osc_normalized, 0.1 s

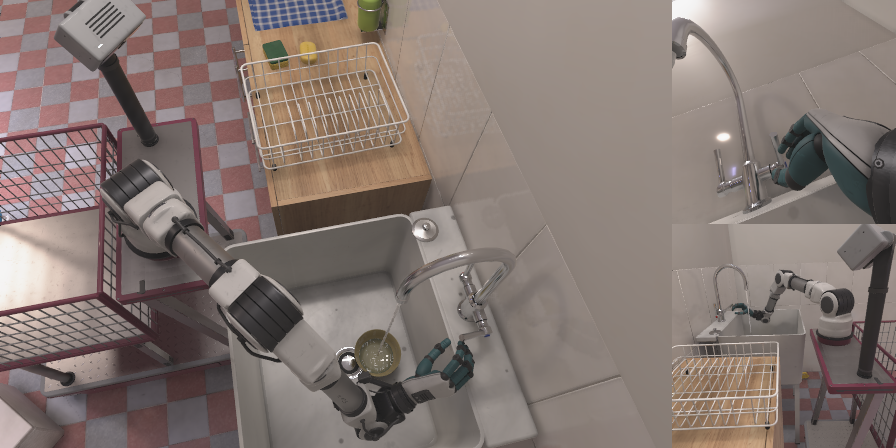R 867 -529 361, 74 67 -4, 47 -48 74, 24, tips 15 28 124, 21 67 125, 4 67 125, -13 67 122. Camera 567 -695 1327, 11 46 -88, 98 -21 1

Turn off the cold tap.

[-0.006, 0.050, 0.009, 0.000, 0.000, 0.000, 0.49, 0.000, 0.000, 0.000, 0.000, 0.000, 0.000, 0.000, 0.000, 0.000, 0.000, 0.000, 0.000]
